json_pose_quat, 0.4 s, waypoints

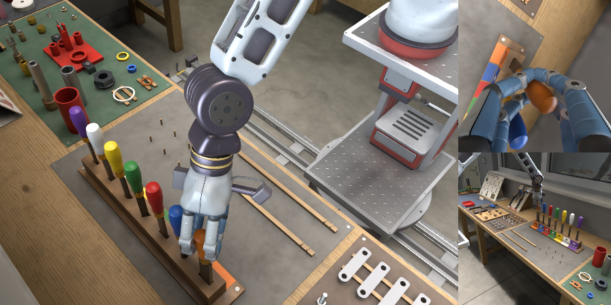R 917 53 191, 35 21 -91, 77 50 41, 0, tips 19 -5 146, 18 4 145, -18 4 145, -18 -6 145. Camera 1086 286 786, -44 -45 -78, -72 69 0
{"arm": {"position": [0.917, 0.053, 0.191], "rotation": [0.103, 0.467, 0.859, 0.181], "gripper": 0.000, "thumb": [0.019, -0.005, 0.146], "index": [0.018, 0.004, 0.145], "middle": [-0.018, 0.004, 0.145], "ring": [-0.018, -0.006, 0.145]}}

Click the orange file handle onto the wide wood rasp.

{"arm": {"position": [0.916, 0.051, 0.190], "rotation": [0.025, 0.435, 0.899, 0.039], "thumb": [0.019, 0.015, 0.134], "index": [0.018, -0.024, 0.127], "middle": [-0.018, -0.024, 0.127], "ring": [-0.018, 0.021, 0.128]}}
